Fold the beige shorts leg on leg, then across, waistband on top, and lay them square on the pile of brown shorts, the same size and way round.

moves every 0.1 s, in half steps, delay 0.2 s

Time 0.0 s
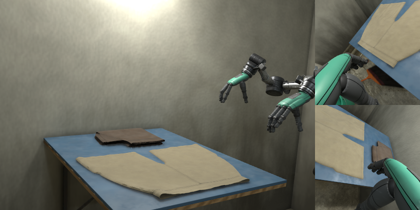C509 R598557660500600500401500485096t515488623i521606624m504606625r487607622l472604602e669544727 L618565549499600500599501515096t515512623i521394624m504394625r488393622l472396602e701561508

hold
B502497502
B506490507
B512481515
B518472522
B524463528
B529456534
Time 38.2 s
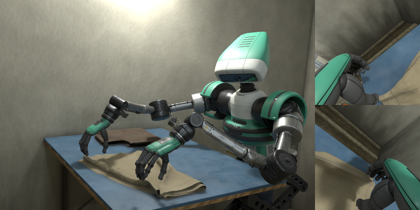C509 R443607595500600500413500450061t515509624i521585625m504585625r487585621l472587610e508576678 L500599511483598492589519542060t515491624i521416625m504416626r487415621l473413610e607594527

R542464485500510500500t500501500 L503488493501510497500
R554464480502512499500 L503490493501510497500
R563466476502514499500 L503492493501510497500
R566474474500516500500 L503494493502510496500
R565480475500514500500 L503496493502510496500
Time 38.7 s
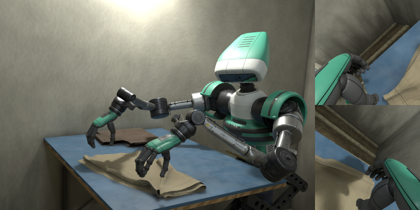C509 R453598591500600500410500457061t515509624i521585625m504585625r487585621l472587610e507574677 L501597510485599494593517533060t515491624i521416625m504416626r487415621l473413610e606592526

R560488475501514497500 L501496494501512497500
R554494477500514500500e504506473 L503496493501512497500
R554498477500512500500 L503494493501512497500
R554500477500512500500 L503494493501510497500
R553498475502512499500e501484476 L503496493501512497500
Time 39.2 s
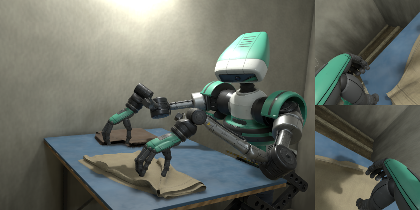C509 R469594584500600500405500470060t515509624i521585625m504585625r487585621l472587610e508574671 L501596508487599496596513523060t515491624i521416625m504416626r487415621l473413610e605590525

R553498475502514499500e498466478 L503496493501512497500
R551498476500514500500e499460479 L502496492501512497500e498486494
R554500477500514500500e501464476 L503496493501512497500
R556498476500514500500e505468471 L503496493501512497500
R555498474502514499500e507466467 L503498493501514497500
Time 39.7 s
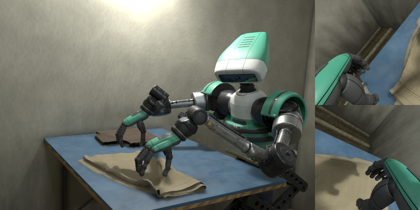C509 R484594578500600500402500482060t515509624i521585625m504585625r487585621l472587610e508567665 L502595506490599498599510512060t515491624i521416625m504416626r487415621l473413610e604587524

R554498472501512497500e509460463 L503496493501514497500
R554500472499514498500e512458464 L503498493500514496500
R555498474500514500500e516454461 L503496493500514496500
R555496474500514500500e519454459 L505496492501512497500
R554498472500514500500e524456456 L505498492501512497500
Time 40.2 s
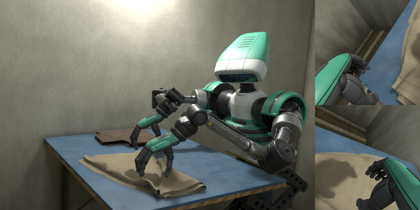C509 R498594571500600500400500495060t515509624i521585625m504585625r487585621l472587610e511557655 L503594504493600499600507500060t515491624i521416625m504416626r487415621l473413610e602584524

R555498471500516500500e528456455 L502496492500514496500
R555498471500516500500e533456452 L503498493500516496500
R555500471500514500500e536460453 L504500495500516496500
R554498470500514500500e542458454 L503498493501514497500
R556498469500516500500e544474450 L503498491499514498500
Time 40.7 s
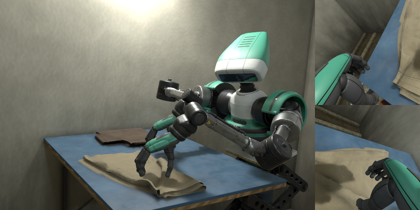C509 R513594563500600500400500509060t515509624i521585625m504585625r487585621l472587610e519545643 L504594502497600500599503487060t515491624i521416625m504416626r487415621l473413610e599580525

R556496469500516500500 L505498492498514497500
R557498470502516499500 L505500492500516496500
R544498476499512498500 L501496494501512497500
R521500489 L501498497499506498500
R504500500500502500500
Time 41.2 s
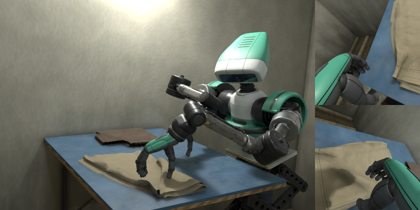C509 R528594555500600501403500523060t515509624i521585625m504585625r487585621l472587610e530542631 L505594500500600500596500473060t515491624i521416625m504416626r487415621l473413610e596576525

hold
hold
hold
B500501499
B499502497
B499502494
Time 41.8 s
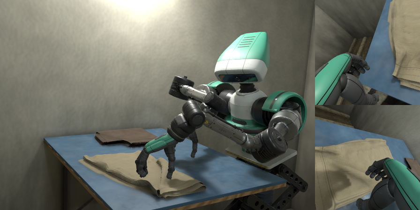C509 R529594555500600500403500525060t515509624i521585625m504585625r487585621l472587610e530543630 L505594500500600499596499472060t515491624i521416625m504416626r487415621l473413610e596576525

B499503493
B500504492
B499505490
B499505489
B499506488
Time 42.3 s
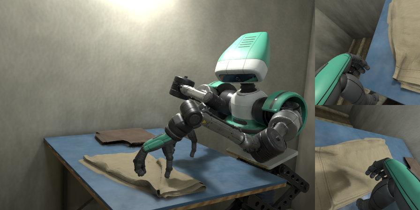C509 R528594556500600500404500527060t515509624i521585625m504585625r487585621l472587610e531543631 L502594501500600499595499470060t515491624i521416625m504416626r487415621l473413610e594576525

B499507486
B498507485
B498507484
B498508484
R500498500 B499509483
